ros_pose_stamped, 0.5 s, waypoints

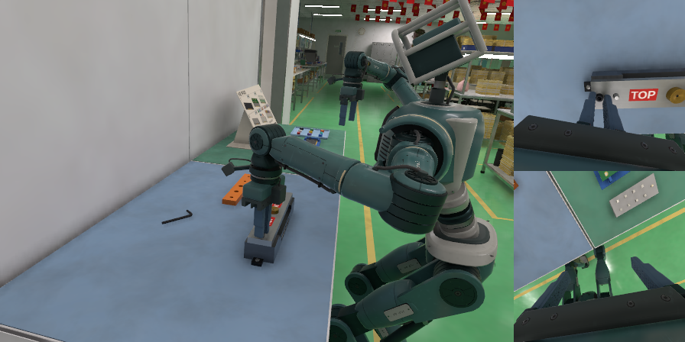R 317 -178 227, 0 0 -100, 0 -100 0, 110. L 297 481 73, 0 0 -100, 1 -100 0, 15. Base. Camera -30 1109 458, 46 -83 -33, -86 -50 5
right_pose: {position: {x: 0.3167, y: -0.1784, z: 0.2268}, orientation: {x: -1.000, y: 0.000, z: 0.000, w: 0.000}}
right_gripper: {position: 0.1100}
left_pose: {position: {x: 0.2967, y: 0.4805, z: 0.0730}, orientation: {x: -1.000, y: -0.004, z: 0.001, w: 0.002}}
left_gripper: {position: 0.0148}
base: {forward: 0.0000, left: 0.0000, turn_left: 0.000}

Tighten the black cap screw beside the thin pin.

right_pose: {position: {x: 0.3167, y: -0.1784, z: 0.2270}, orientation: {x: -1.000, y: 0.000, z: 0.000, w: 0.000}}
left_pose: {position: {x: 0.2966, y: 0.4806, z: 0.0881}, orientation: {x: -1.000, y: -0.001, z: 0.001, w: 0.002}}
left_gripper: {position: 0.0195}
base: {forward: 0.0001, left: 0.0000, turn_left: 0.000}
